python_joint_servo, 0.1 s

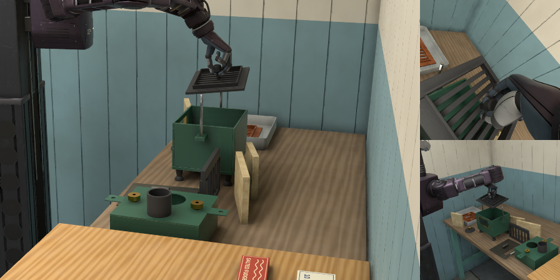R joints 106 46 -112 115 65 -63 71, 511 -126 308, -9 -2 -100, 99 10 -9, 10, tips 12 27 104, 20 50 105, 4 49 106, -9 36 47, -18 35 43. Torso joints 709. Base. Camera 512 -1968 683, -1 95 -30, 100 2 3
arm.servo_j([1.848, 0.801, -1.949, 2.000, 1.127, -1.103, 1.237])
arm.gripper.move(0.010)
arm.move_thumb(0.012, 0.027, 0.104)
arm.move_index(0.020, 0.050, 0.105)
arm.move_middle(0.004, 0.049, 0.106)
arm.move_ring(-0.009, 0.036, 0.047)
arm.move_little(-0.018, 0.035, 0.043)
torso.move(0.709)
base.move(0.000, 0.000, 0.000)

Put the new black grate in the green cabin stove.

arm.servo_j([1.763, 0.786, -1.982, 2.023, 0.986, -1.073, 1.363])
arm.gripper.move(0.000)
arm.move_thumb(0.014, 0.047, 0.096)
arm.move_index(0.018, 0.039, 0.101)
arm.move_middle(0.004, 0.039, 0.100)
arm.move_little(-0.018, 0.034, 0.044)
